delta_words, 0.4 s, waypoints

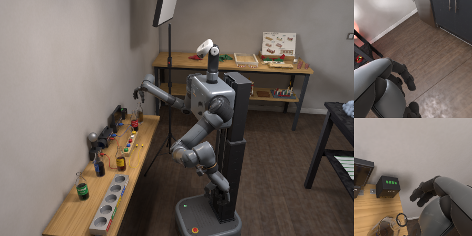R -290 882 1882, -3 100 2, -68 -4 73, 70, tips 17 3 123, 27 90 124, 6 90 125, -13 40 67. L 161 834 788, -24 96 -11, -95 -21 23, 10, tips 17 -28 108, 26 -65 109, 6 -44 75, -13 -41 67. Base. Camera 1084, 0 49 87, 100 -1 0

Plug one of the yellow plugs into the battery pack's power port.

R up 4 tipaway 0t500500500i500500500m500500500r500500500 L right 0 open 1t500500500i500500500m500500500r500500500 B500500500
